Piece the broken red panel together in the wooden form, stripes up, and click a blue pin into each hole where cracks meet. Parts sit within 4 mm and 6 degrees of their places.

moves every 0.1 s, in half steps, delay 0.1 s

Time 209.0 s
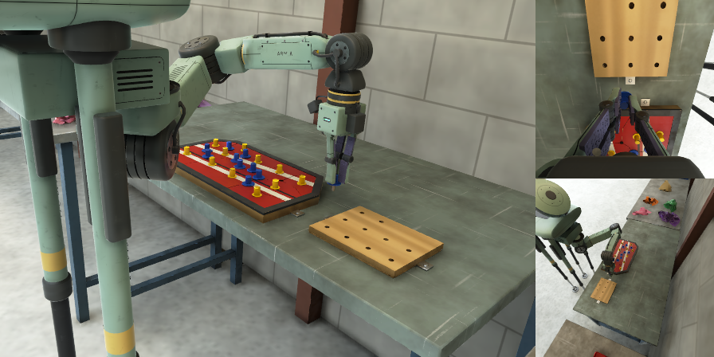C523 R537594473501600500423500437011e463549523

R437500589e389488501
R436500587e398498496
R440508583e412520498
R445518575e420512491
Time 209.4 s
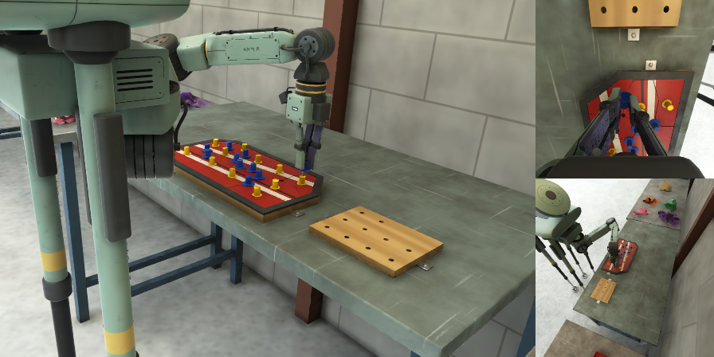C523 R523594491500600500423500437011e440549524

R462532552e441492487
R479540529e466496491
R492528511e483504498
R499510503
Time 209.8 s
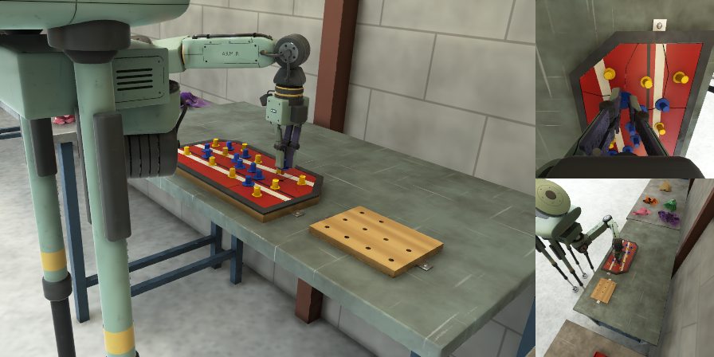C523 R514600503500600500423500437011e427551522

hold
hold
R500508500
R500516500
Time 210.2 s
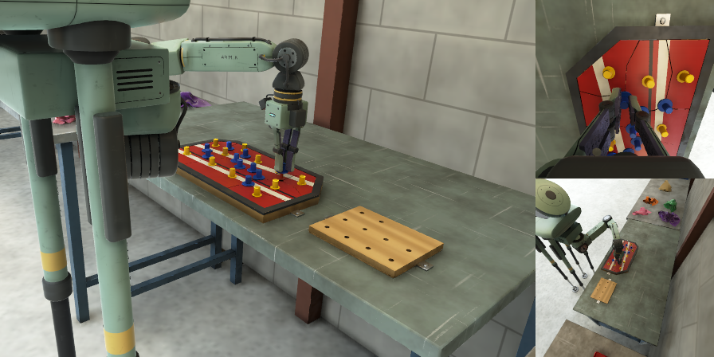C523 R514602504500600500423500437011e426551522

R500522500
R500522500500502500500
R500522500
R500524500
